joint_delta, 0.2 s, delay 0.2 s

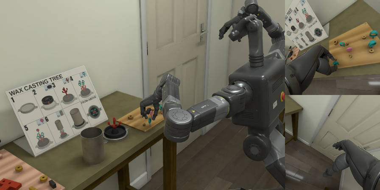R joints 155 79 -90 115 -78 105 -143, 345 -366 281, 0 0 -100, 100 0 0, 96, tips 15 -12 123, 21 106 124, 4 106 125, -13 107 122, -28 104 102. L joints 98 82 -78 136 63 -85 70, 413 330 48, 0 0 -100, -96 -29 0, 10, tips 15 -29 125, 15 -65 126, 7 -43 74, -10 -40 66, -21 -39 59. Torso joints 192. Base. Camera -438 1416 787, 58 -70 -41, -78 -62 -4

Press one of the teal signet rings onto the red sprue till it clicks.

L476506487505471522511501t500500500i500500500m500500500l500500499 B500500500
